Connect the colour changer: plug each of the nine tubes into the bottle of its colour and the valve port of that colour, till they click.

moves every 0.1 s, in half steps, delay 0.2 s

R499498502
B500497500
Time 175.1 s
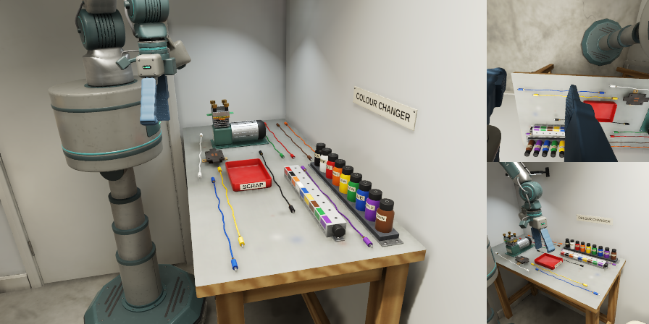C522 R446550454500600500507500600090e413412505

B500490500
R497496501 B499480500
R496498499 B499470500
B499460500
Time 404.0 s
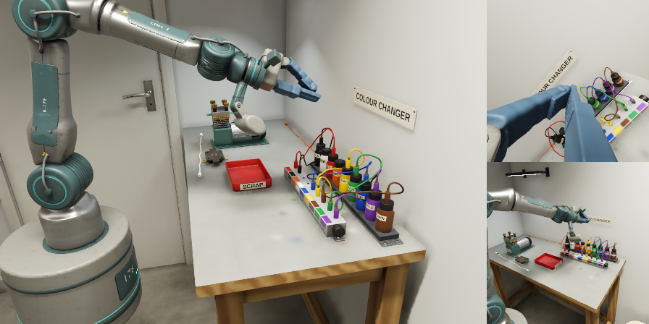C522 R542538459593537503468583454000e391487456

R509516633527506508500
R512526632526508510500
R513538628528510512500
R515546623527512514500
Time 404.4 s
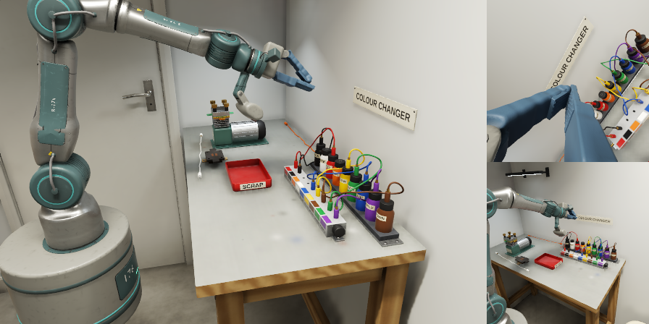C522 R544539487591541506462588473000e395488461

R517558617531514515500
R518566613534520517500
R521572607537526520500
R520578603541530521500
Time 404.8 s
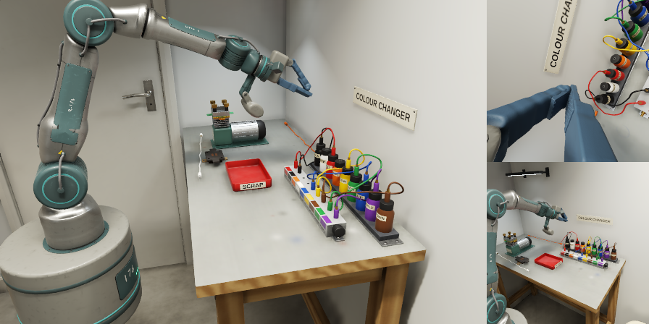C522 R548550512587549506451587497000e406492470

R522586597545534523500
R522592591548540526500
R524596585552544527500
R524600579552548527500
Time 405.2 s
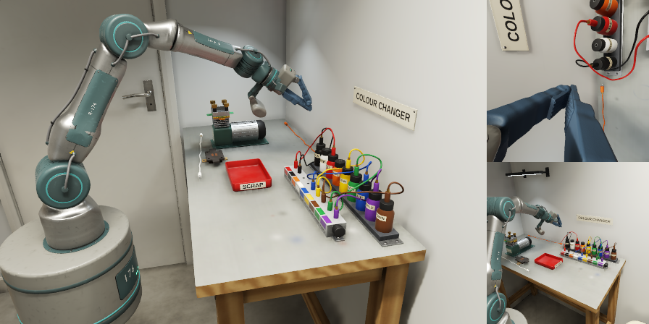C522 R554567534579561503442573535000e421501484

R525604573555554531500
R523606566558560534500
R521596552558562534500
R518578538552558532500
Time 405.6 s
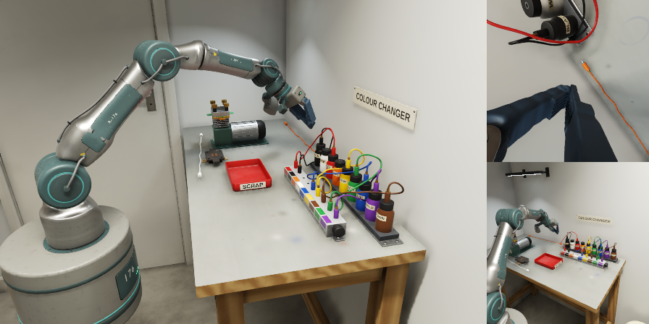C522 R559589550565576502451539578000e436518497

R513552524539542523500
R507532511523524513500
R501512504
R500500500
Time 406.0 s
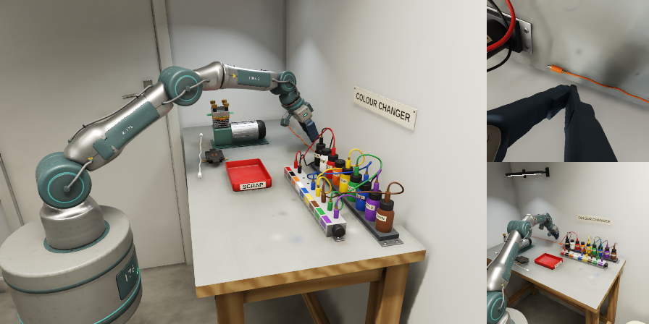C522 R563605558550586508482501598000e450539504

hold
hold
hold
hold
R498496495
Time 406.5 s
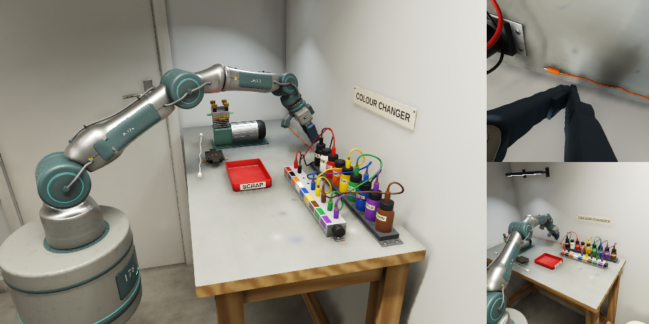C522 R564606558550586509482500598000e450539504

R496496492
hold
hold
hold
hold
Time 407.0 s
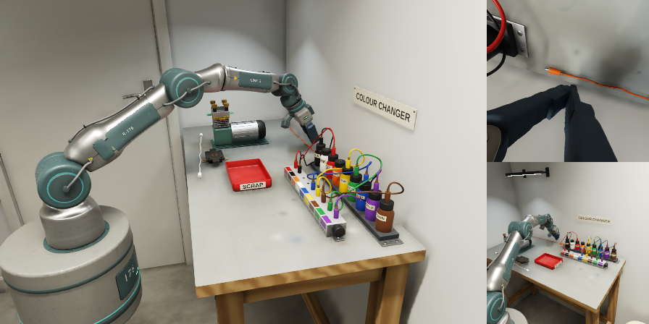C522 R564606558550586509482500598000e450538503

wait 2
R508514501
R516532502
R520540503
R516528502
R508520501
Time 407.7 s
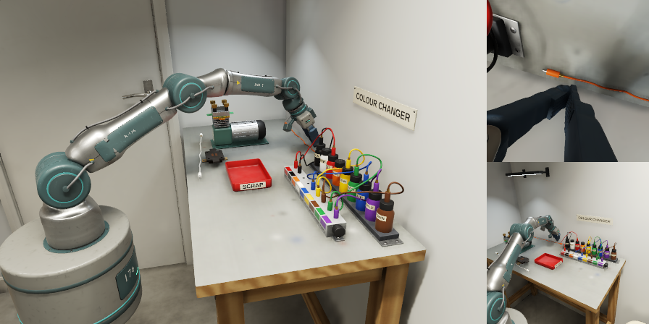C522 R566610558549587509482500598000e452542504

R503516499
R499512497
R499514497
R492510497
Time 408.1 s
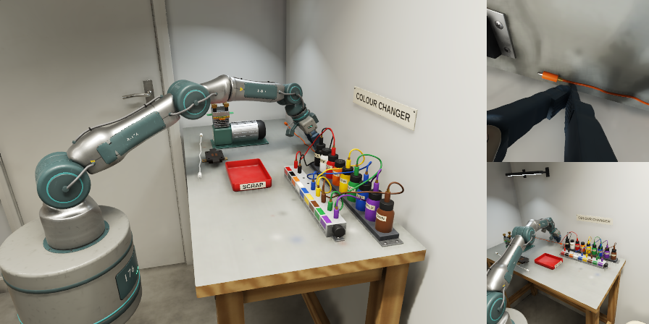C522 R568614559550586509482500598000e454548505

R484504496
R470504494
R455504490
R441504487
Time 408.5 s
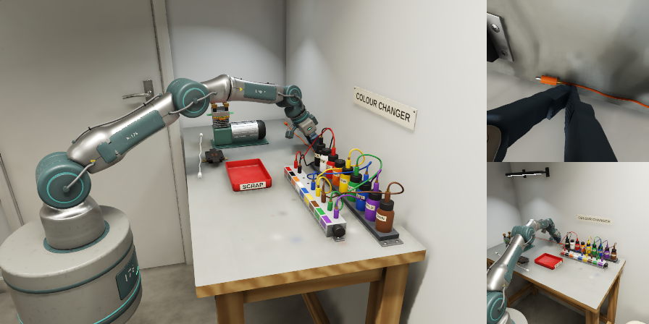C522 R567616558551586509482500598000e452544504

R435504487
R432504488
R434504489
R434504489
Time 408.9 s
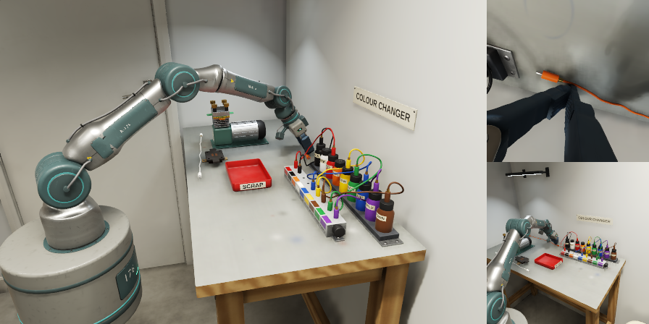C522 R557616556551586509482500598000e447534503

R441504487
R451504489
R460502492
R476492496
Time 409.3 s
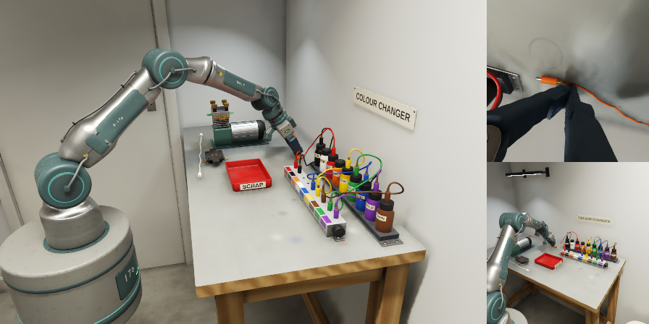C522 R547616554551586509482500598000e440524501

R492480499
R504458501
R506448500
R503460499
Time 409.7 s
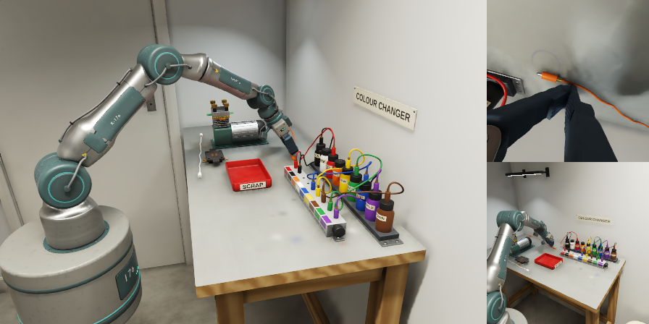C522 R543614554550586509482500598000e438521500

hold
hold
R498496499
hold
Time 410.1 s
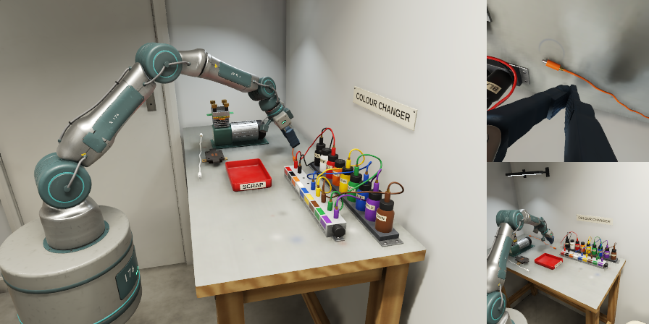C522 R544608554549586509482500598000e437520499

hold
hold
hold
hold
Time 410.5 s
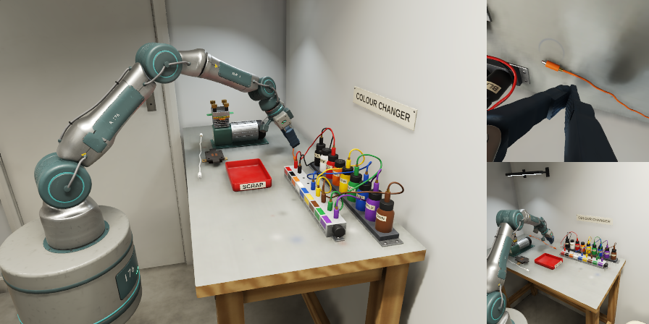C522 R544608554550586509482500598000e437520499

hold
hold
hold
hold
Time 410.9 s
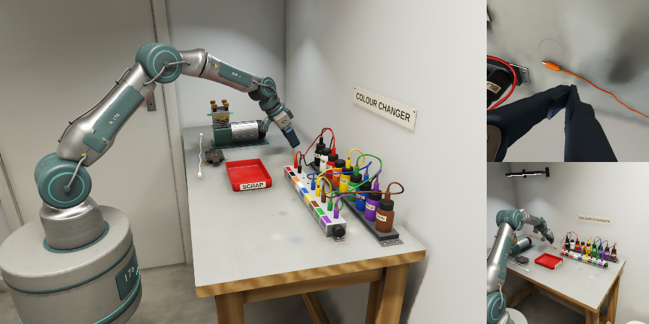C522 R544608554550586509482500598000e437520499

hold
R491486497504508501500
R485474495509516503500
R481468493518530504500
R482472491521542506530
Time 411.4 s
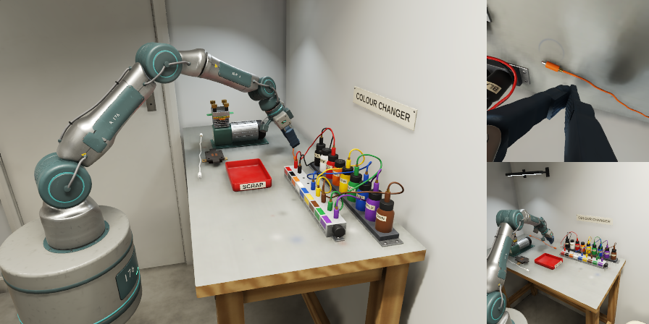C522 R544607554549587509484499599000e437519499

R484476492525548507500
R486480491525548507500
R490484486524550509500
R492486487523550508500
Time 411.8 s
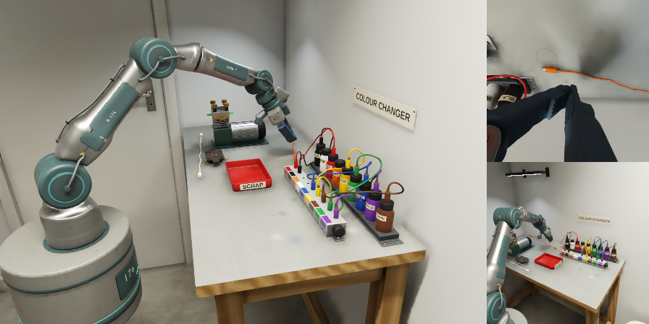C522 R540601553548587508515482597005e433515497

R494490487523550508500
R494496487523550506500
R498500487523550506500
R500504487521550508500
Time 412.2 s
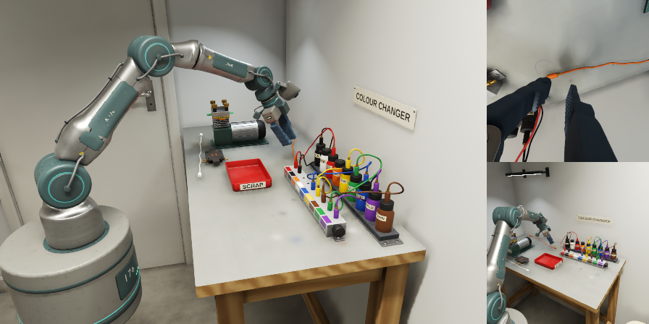C522 R539600551546589506545470584030e433515496

R502508488521550508500
R502510488521550508500
R502514488521550508500
R506518489519550507500
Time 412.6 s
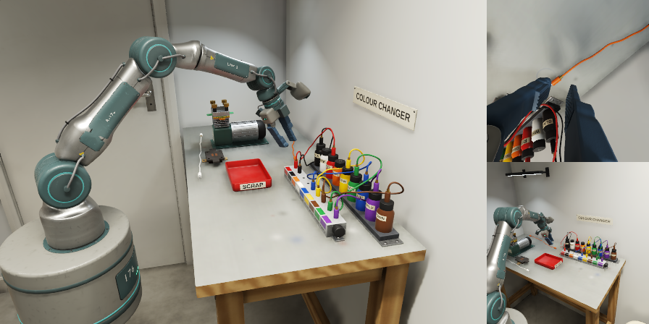C522 R540601548543590504576461552030e435516496

R507522492517550506500
R506520496515546505500
R505518498511534504500
R505514498508520503500
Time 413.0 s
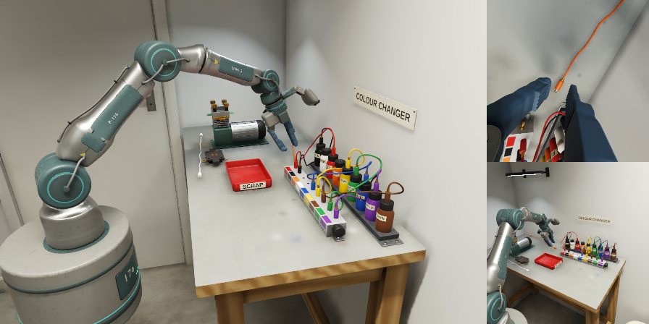C522 R541605547540592502589461521030e437519497

R501506496504510501500
R499500497
hold
hold
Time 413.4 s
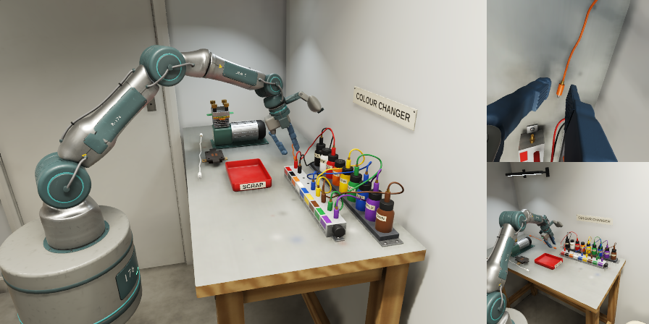C522 R542609546538593501593462502030e440522498

hold
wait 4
R502510501500496500481
R506524502500494500500
R510532502
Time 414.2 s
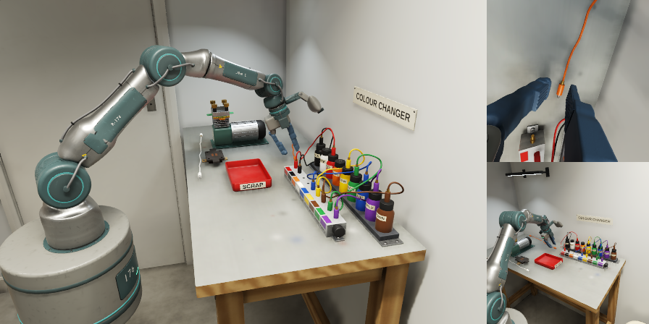C522 R542609547538593501593462503028e440522498

R508528501
R504522499
R501516498
R497512497
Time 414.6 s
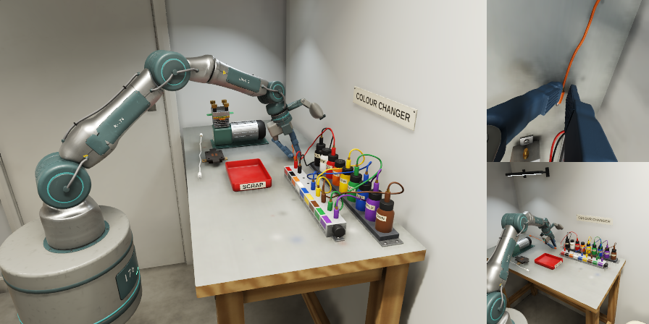C522 R544615547537593502593463505011e442525499

R497512497500500500489
R499508497
R499510497
hold
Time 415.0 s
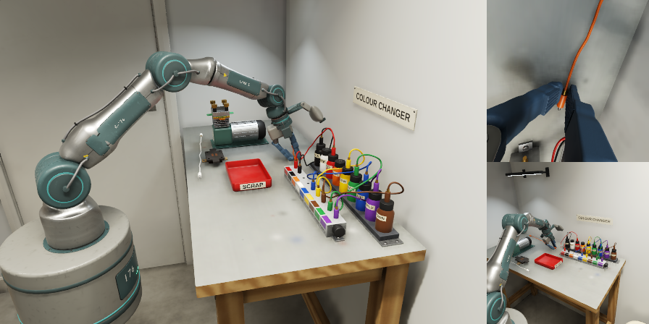C522 R544618547538592502592462505009e443526500

hold
hold
R496484499502500501500
R496452499508500503500
R492404499523498508500
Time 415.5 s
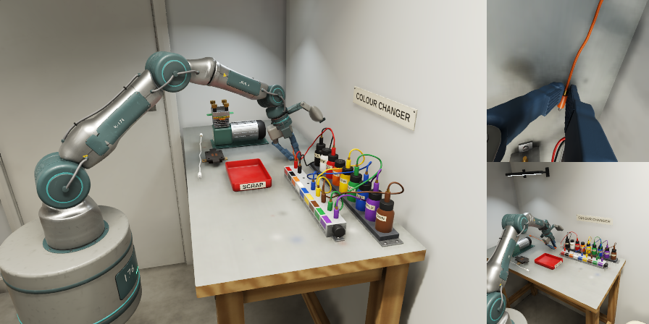C522 R544618547538592502592462505008e443526500

R487374502538494512500
R485362501549492511500
R484362503550490510500
R482360502547490504500
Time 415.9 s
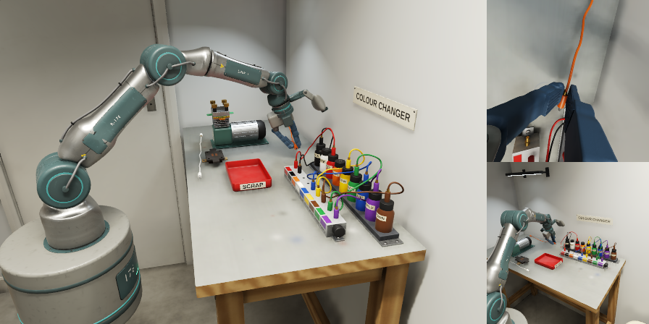C522 R543602548534593516594466501008e440519493

R480362501545488499500
R474362497543490494500
R464366493541490494500
R448374485538490495500
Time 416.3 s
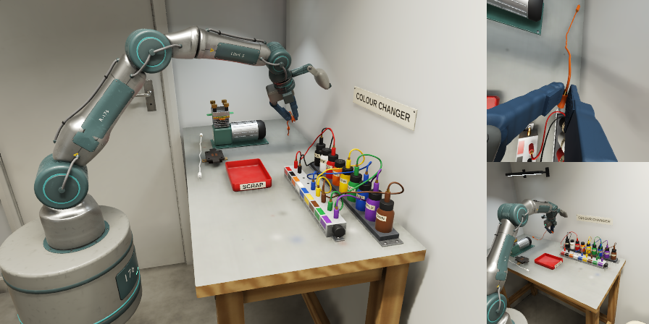C522 R540575548529583547595469497008e434509482

R433384480536490496500
R414402473532492499500
R396420469532494501500
R386442463530496505500
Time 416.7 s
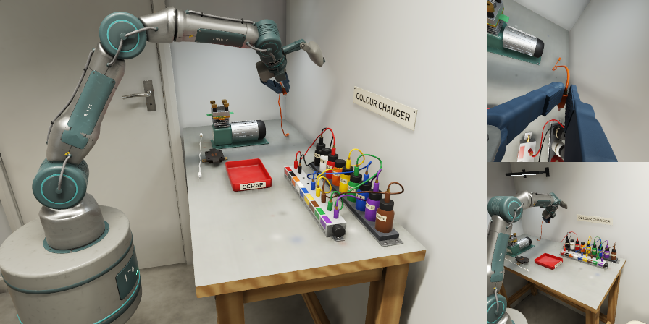C522 R530549546528566569594466494008e422499472

R381458459530500506500
R380476454528502506500
R386494446527506508500
R415518431526512511500
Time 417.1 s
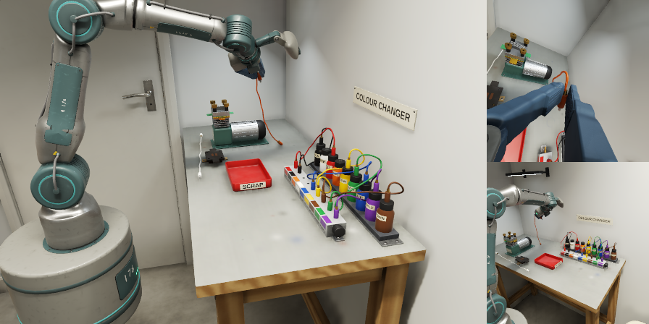C522 R508536539526550583594469489008e400489463

R452542421523518513500
R500564417524524515500
R540576419524528515500
R572580424525530513500
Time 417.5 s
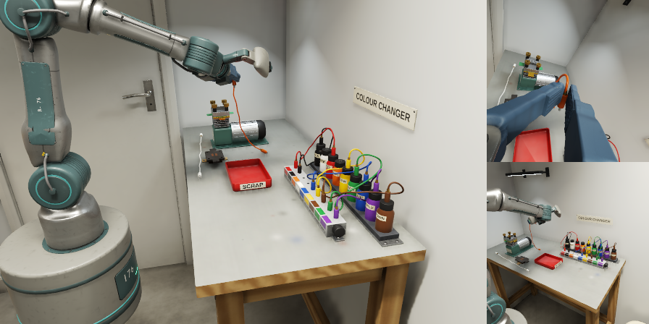C522 R490539526532535588594478475008e381486457

R584578433524532509500
R590574439524534504500
R591574444521534501500
R593576444518536498500
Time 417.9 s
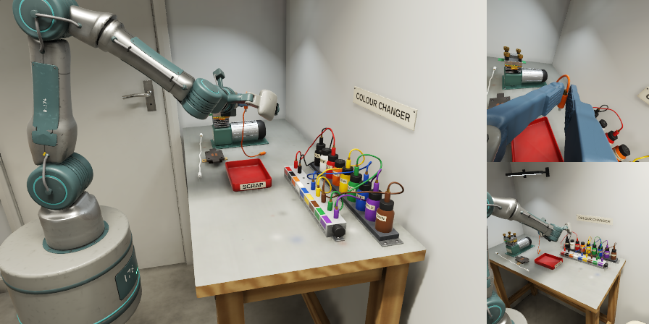C522 R503555510547522586588493453008e394487456

R593578444515538495500
R591582448511542493500
R588586451507544492500
R581590459503540492500
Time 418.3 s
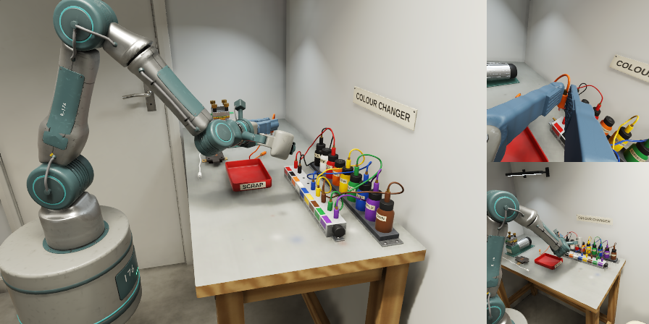C522 R522570498567510574574499433008e414494454

R569588470498532493500
R549572484499520497500
R525550496
R509524503
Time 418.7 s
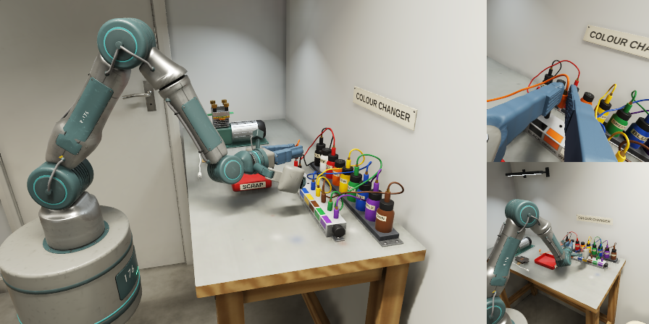C522 R540591489586504552552497414008e437508456

hold
hold
hold
R498498499
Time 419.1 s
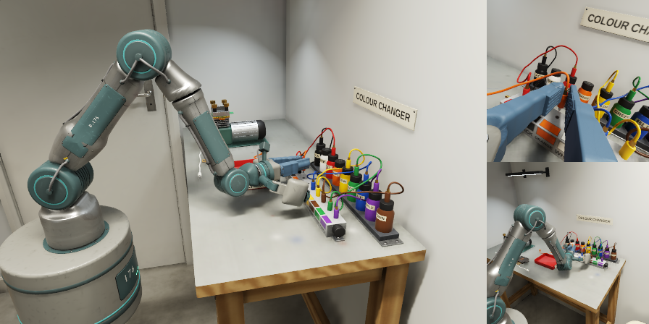C522 R542596489586504550550498414008e440510457

hold
hold
R499498502
hold
hold
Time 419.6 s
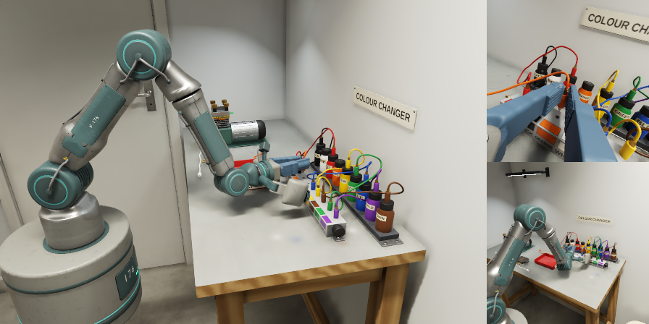C522 R542596489586504550550498414008e440510457

hold
hold
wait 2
R499506497
R499512496
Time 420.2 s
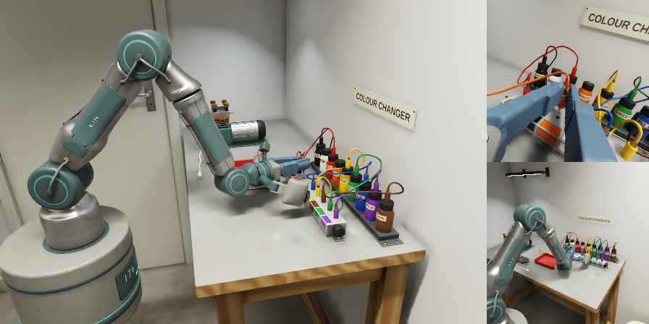C522 R543596489586504550550498414008e440510457

R499514496
R498510499
R497510501
R497510501
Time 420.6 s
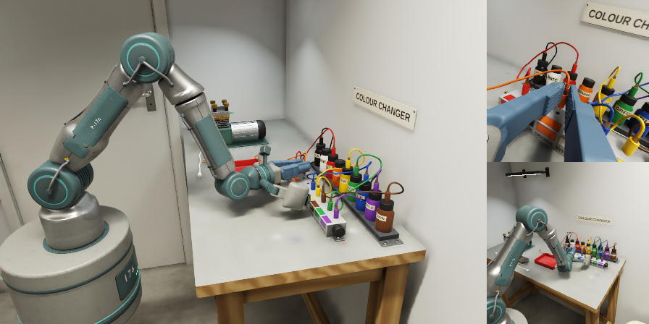C522 R543599488586504550550498414008e442512456

R498510499
R498512499
R498516499
R498520499
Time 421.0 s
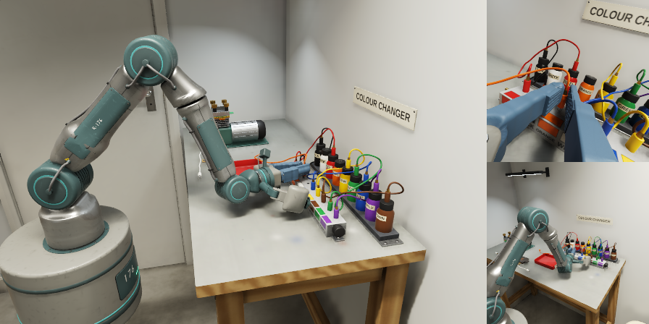C522 R543601488586504550550498414008e444513456

hold
R496518499497500503500
hold
hold
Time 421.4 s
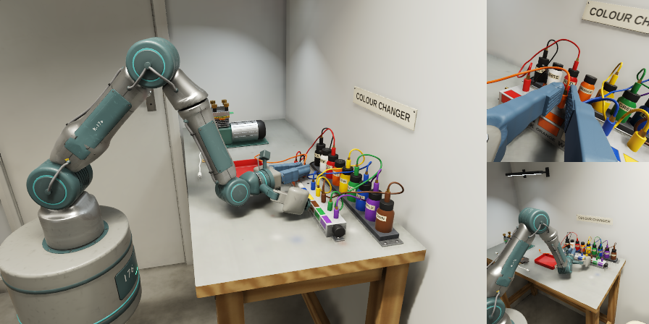C522 R543601488586502550551498414008e445515456

R498524499
R498530499
R498538499
R498542499
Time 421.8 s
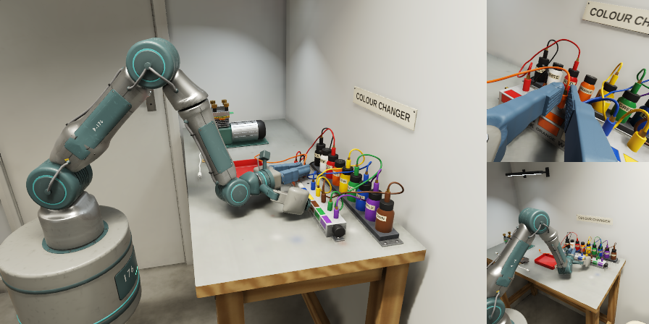C522 R543601489586502551551498414008e446515456

R500542500
R500534500
R500516500
R500502500
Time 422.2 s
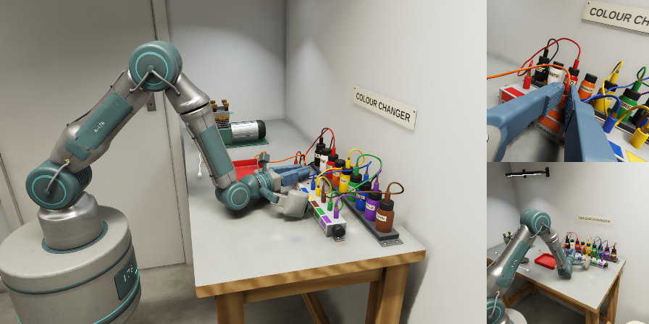C522 R543603488586500551551498414008e447517456

R498494499
R498490499
hold
hold
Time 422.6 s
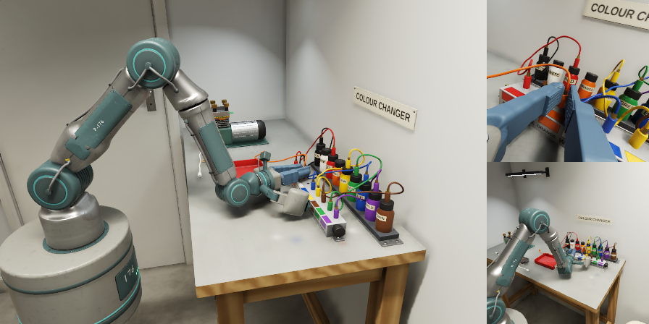C522 R543603488586504550551498414008e445515456

hold
R496496499
hold
hold
hold
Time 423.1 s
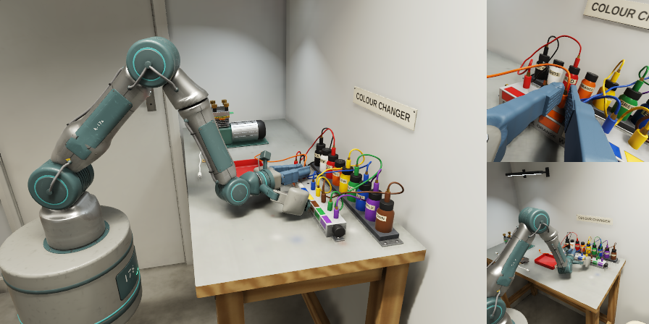C522 R543603488586505550550497414008e445514456

R496496499500500500510
R496496499500500500507
hold
hold
hold
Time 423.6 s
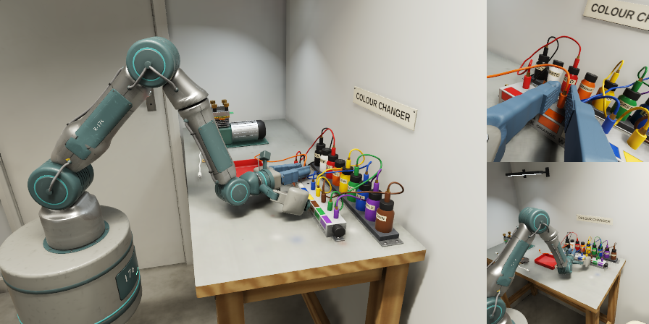C522 R543602488586504550550497414018e445514456

hold
hold
hold
hold
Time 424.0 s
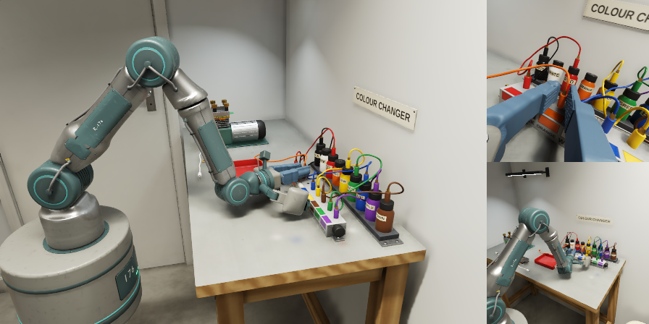C522 R543602488586504550550497414015e445514456

hold
R479490488495500509500
R456480475488498515515
R426452475483490506500
R410436489479478492500
R398422505473468480500
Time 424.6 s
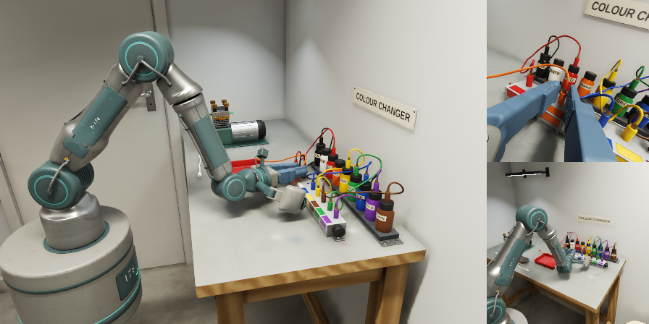C522 R539601486586511550551497414015e439509455

R393416519470462472500
R388414532469456468500
R389418543470454466500
R392422557467448462500
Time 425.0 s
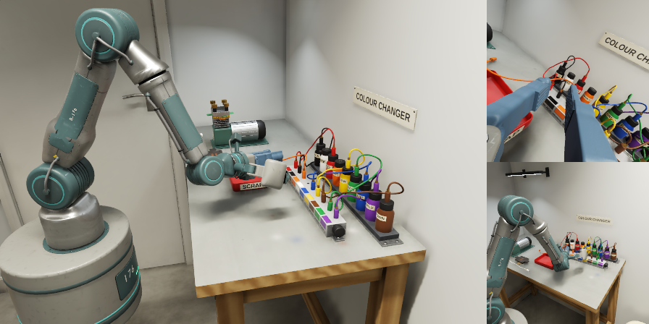C522 R519587486576513564565476428030e421497451

R396428569466442460500
R403440584463434455500
R414454596462426452500
R435474604462418452500
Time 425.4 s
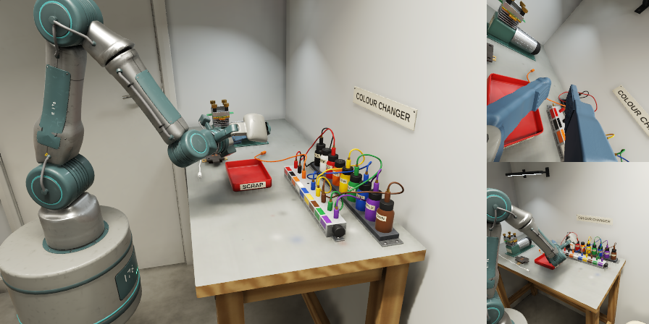C522 R497571497553514584574444462030e402489452

R455494605464416453500
R481518606468414454500
R500536606468414454500
R520554603470416455500
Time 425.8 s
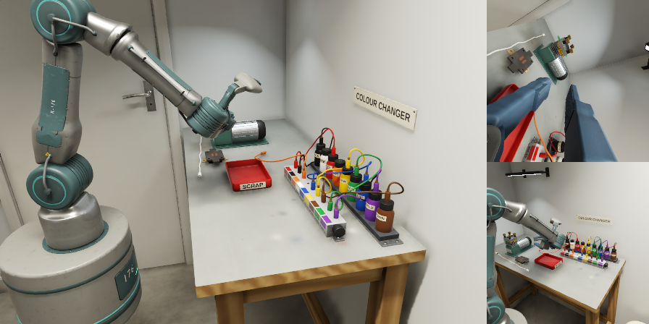C522 R484566518510529595556419519030e402489456

R534566600471420456500
R548576590473428456500
R558582581476434455500
R565586568476438455500
